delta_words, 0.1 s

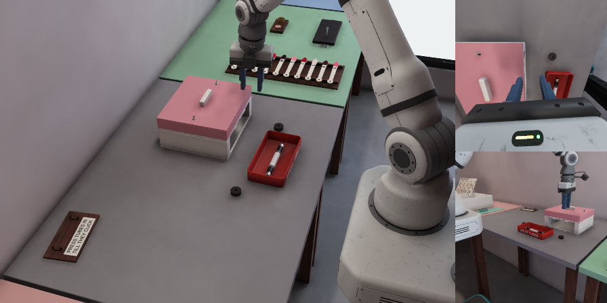R 48 838 1324, 0 100 0, 97 0 -23, 35. Base. Camera 992, -1 63 78, 100 2 0

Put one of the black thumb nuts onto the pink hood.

R right 50 down 34 near 1 ccw 3 open 5
